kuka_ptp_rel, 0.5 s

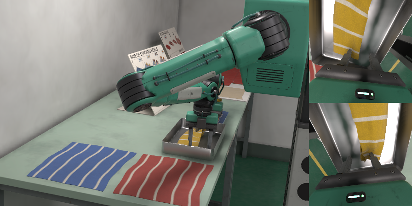R joints 51 49 -102 138 -139 84 8, 269 -175 26, 1 -1 -100, 100 -4 1, 56. L joints 63 18 -112 128 -128 85 -147, 262 21 31, 0 0 -100, -99 -11 0, 56. Torso joints 708. Base. Camera 57 1608 614, 23 -94 -26, -97 -25 6

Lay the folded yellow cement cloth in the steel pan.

R: PTP_REL {A1 0.38, A2 0.27, A3 0.36, A4 0.66, A5 0.75, A6 0.08, A7 0.00}
L: PTP_REL {A1 0.40, A2 0.06, A3 0.49, A4 0.66, A5 0.63, A6 0.50, A7 0.19}
SET_torso({t1 46.7})
